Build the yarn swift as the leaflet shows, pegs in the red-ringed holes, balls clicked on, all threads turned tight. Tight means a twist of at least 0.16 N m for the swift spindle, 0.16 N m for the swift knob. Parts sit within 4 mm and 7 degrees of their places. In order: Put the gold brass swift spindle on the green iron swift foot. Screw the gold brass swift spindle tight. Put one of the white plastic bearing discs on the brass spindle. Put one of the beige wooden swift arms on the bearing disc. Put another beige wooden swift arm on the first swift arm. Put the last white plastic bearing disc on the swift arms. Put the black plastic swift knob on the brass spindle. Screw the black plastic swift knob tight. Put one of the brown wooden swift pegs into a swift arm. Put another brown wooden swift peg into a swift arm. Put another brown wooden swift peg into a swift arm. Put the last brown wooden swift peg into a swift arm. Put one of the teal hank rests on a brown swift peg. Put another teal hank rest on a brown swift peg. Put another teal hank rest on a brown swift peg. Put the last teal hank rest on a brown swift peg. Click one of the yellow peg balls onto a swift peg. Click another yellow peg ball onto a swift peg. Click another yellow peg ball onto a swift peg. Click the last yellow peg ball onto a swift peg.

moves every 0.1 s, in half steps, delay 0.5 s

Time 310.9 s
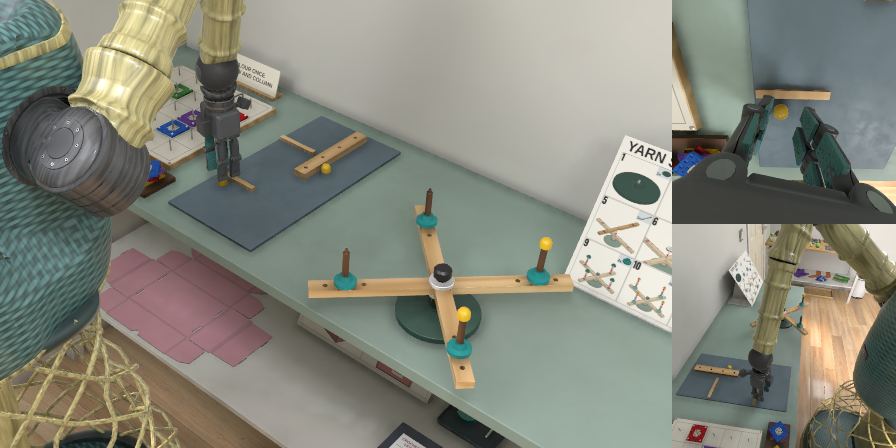C537 R444762655500600500557500418037e459594611

R501512496
R501510496
R501492496
R500474498
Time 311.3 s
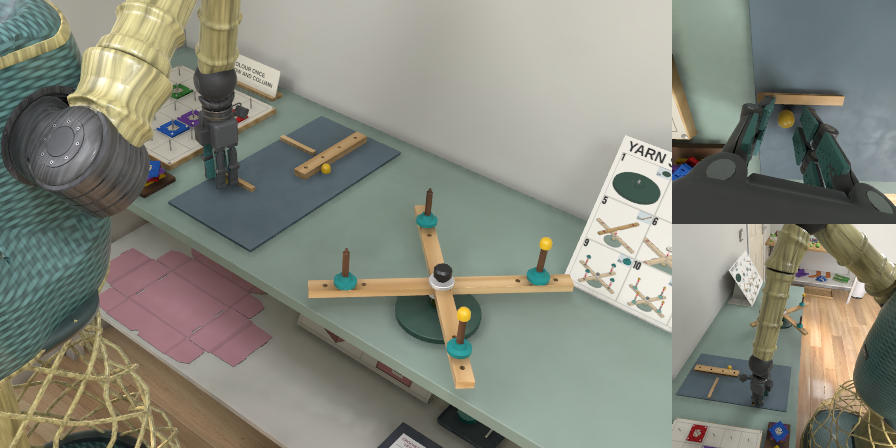C537 R443767656500600501557501418038e457598614

R500466500
R500470498
R500484500
hold
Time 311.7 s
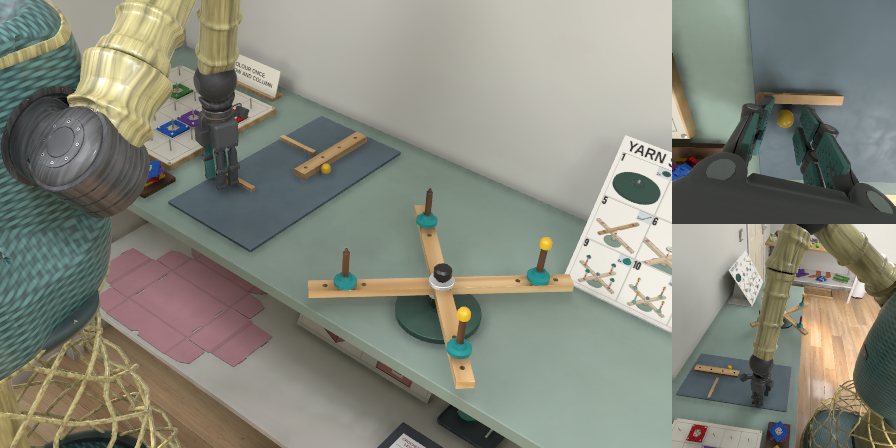C537 R443767656500600501557501418038e457597614

R500500500
hold
hold
hold
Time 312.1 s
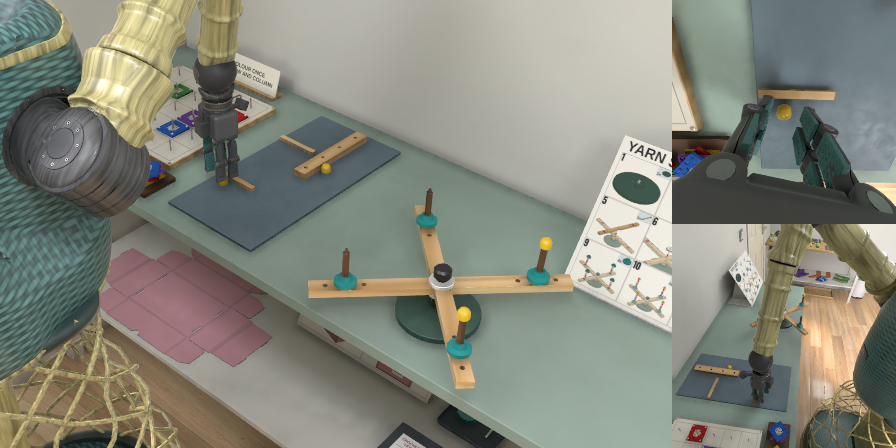C537 R443762656500600500557500418037e459594611

hold
R500506500500484500496
R498510500500468500500
R500516500500464500500
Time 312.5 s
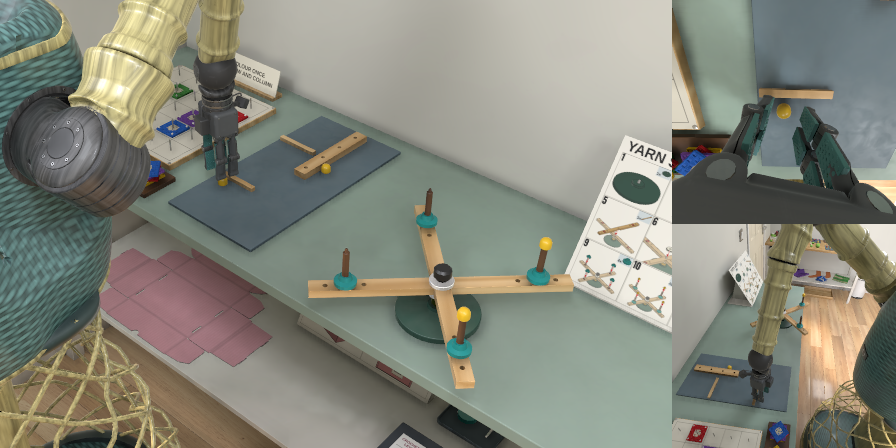C537 R444761656500600500557500418037e459594610

R500522500500470500500
R500530500500482500500
R500532500
R500520500
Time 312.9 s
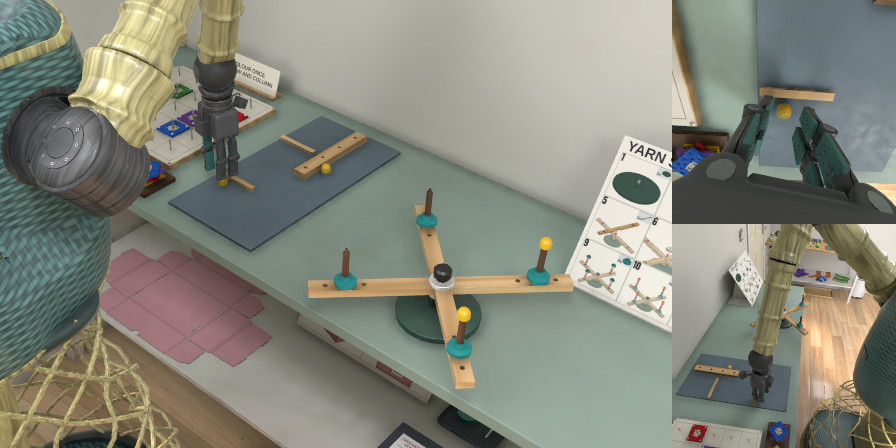C537 R443762656500600500566500425033e461595611

R500514500500500500497
R500514500500500500496
R500514500498500502490
hold
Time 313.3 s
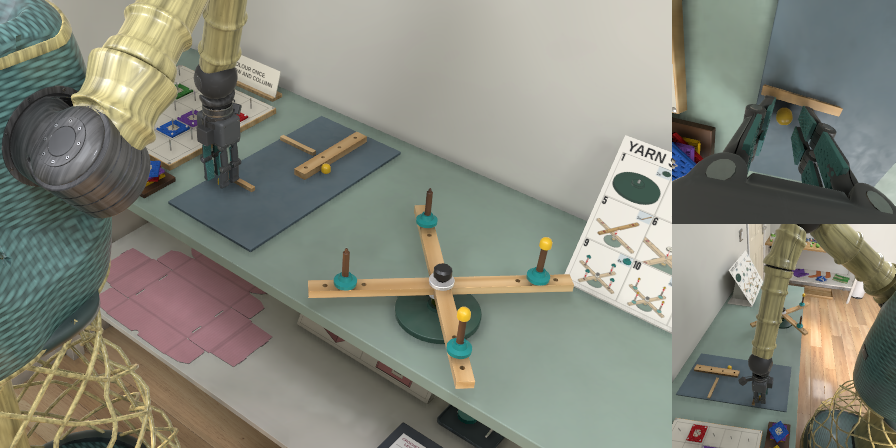C537 R444767656500600500576500436034e463599612

R500514500498502502509
hold
hold
hold
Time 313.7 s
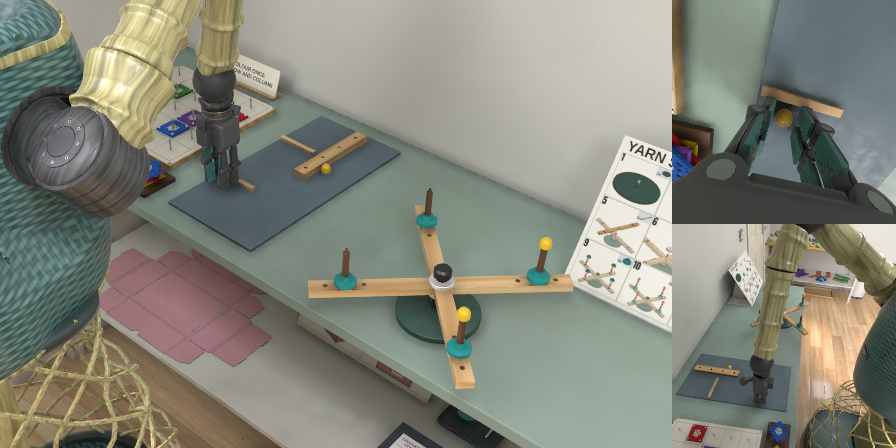C537 R443767656501600501576500436024e460599614

R500492500
R500474500
R500466500498500502500
R500470498
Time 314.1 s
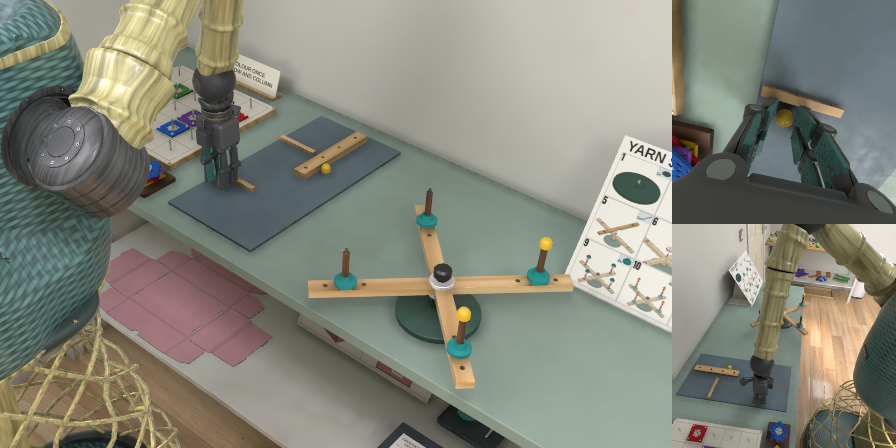C537 R443767656501600501576500435032e460599614

R500484500
R500494502
hold
hold
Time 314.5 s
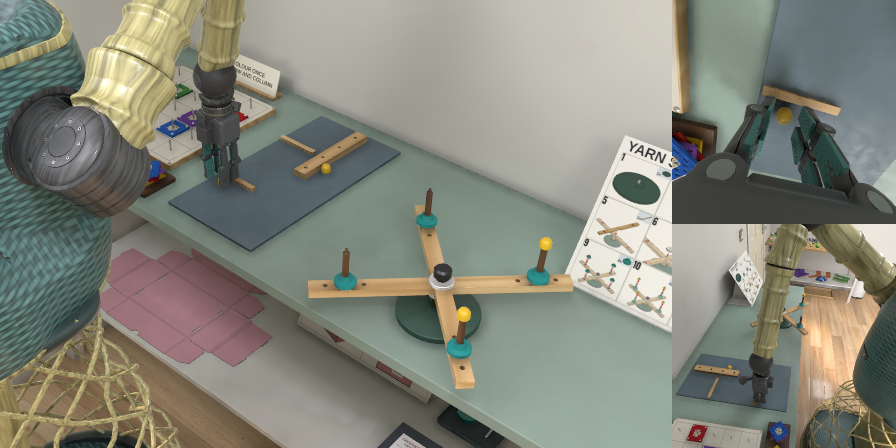C537 R444764656501600501576500435033e461597612

hold
R491516491500500500505
R484534484
R486538486
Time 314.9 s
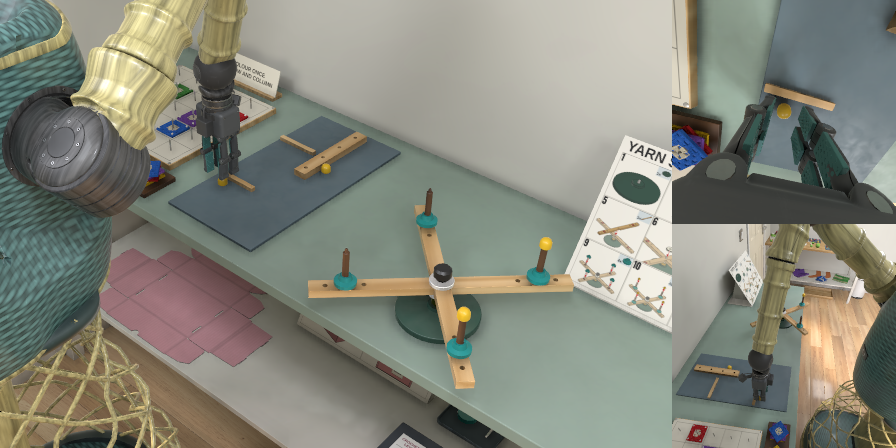C537 R444761656500600500576500435033e464595609

R495532495
R500520498
hold
hold
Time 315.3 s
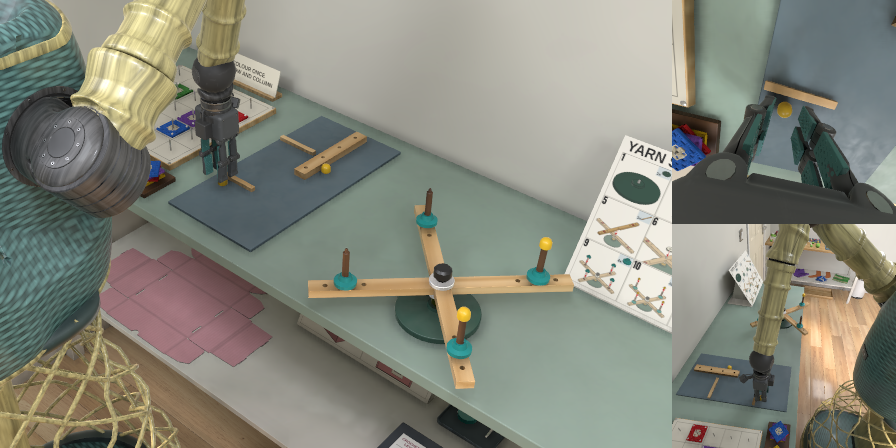C537 R442763654500600500576500435036e463595610

R500498500
R500500500500500500462
hold
hold
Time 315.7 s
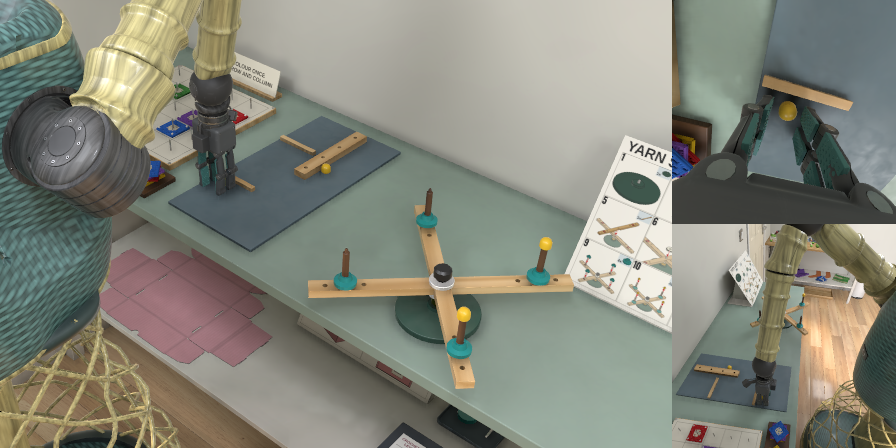C537 R441769653500600500576500435038e459599614

R500498500
hold
hold
hold
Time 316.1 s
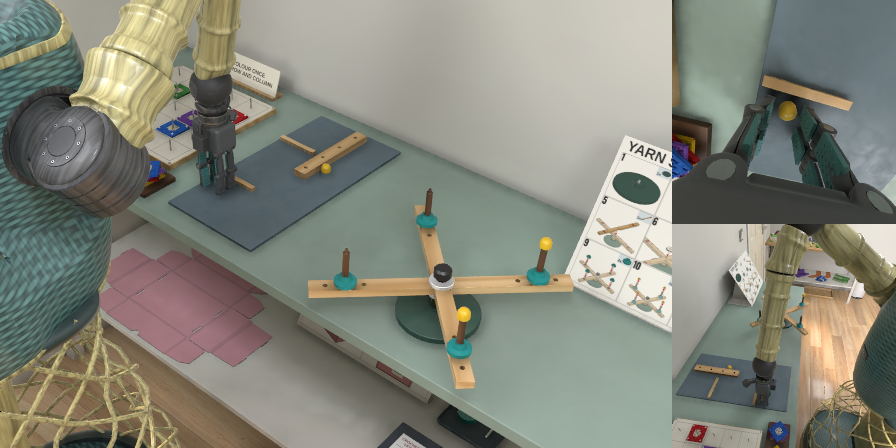C537 R441769653500600500576500435026e459599614

R505484497500504500500
R515464492500508500500
R533446484500514500500
R550440475500522500500
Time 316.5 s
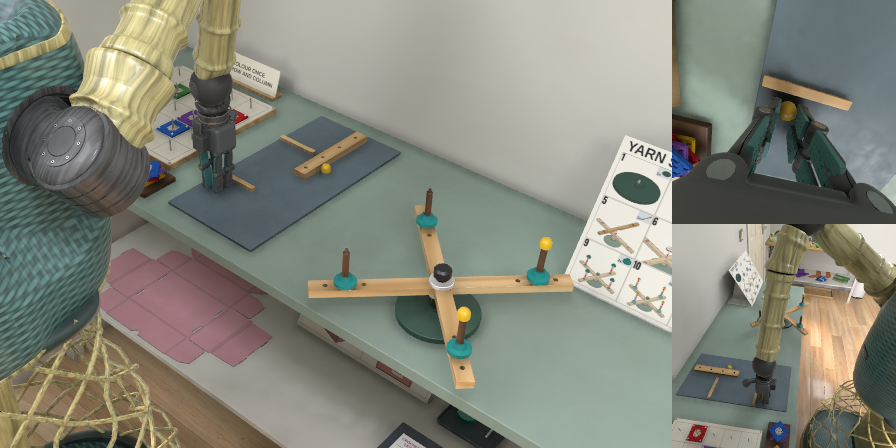C537 R441769653500600500576500435020e459599614

R570444466500528500500
R580452461500530500500
R587460458498530500500
R591464457498532500500
